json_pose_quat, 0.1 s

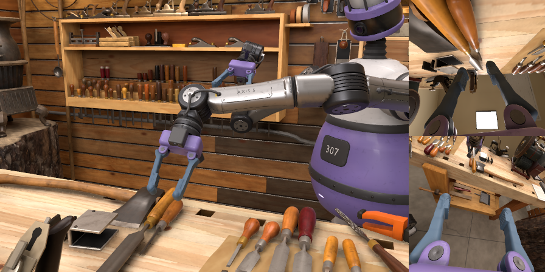R 409 -217 227, 66 55 -51, 68 -72 11, 100. L 758 189 81, 50 46 -74, -77 62 -13, 38. Camera 970 898 373, -38 -90 -24, -92 39 0
{"right": {"position": [0.409, -0.217, 0.227], "rotation": [0.137, -0.795, -0.347, -0.478], "gripper": 0.100}, "left": {"position": [0.758, 0.189, 0.081], "rotation": [0.349, -0.422, 0.831, 0.098], "gripper": 0.038}}

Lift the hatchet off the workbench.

{"right": {"position": [0.410, -0.217, 0.227]}, "left": {"position": [0.766, 0.202, 0.075], "rotation": [0.344, -0.399, 0.844, 0.105], "gripper": 0.030}}
